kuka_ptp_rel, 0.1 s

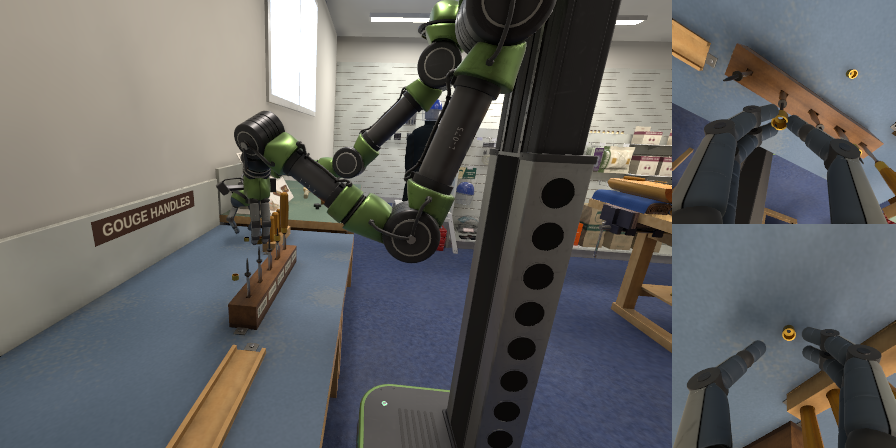R joints 12 36 54 37 -72 112, 708 -287 831, 0 0 -100, -64 -76 0, 40, tips 0 -29 145, 12 28 146, -12 28 146. L joints -6 9 115 31 -100 136, 511 123 949, -2 3 -100, 46 -89 -4, 8, tips 0 11 145, 12 -14 147, -12 -13 147. Torso joints 634. Base. Camera 272 802 1185, 8 -96 -28, -99 -10 4

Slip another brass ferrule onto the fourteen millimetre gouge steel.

R: GRIP(39.8)
L: PTP_REL {A1 0.07, A2 -0.09, A3 -0.33, A4 0.00, A5 0.32, A6 -0.27}
L: GRIP(0.0)
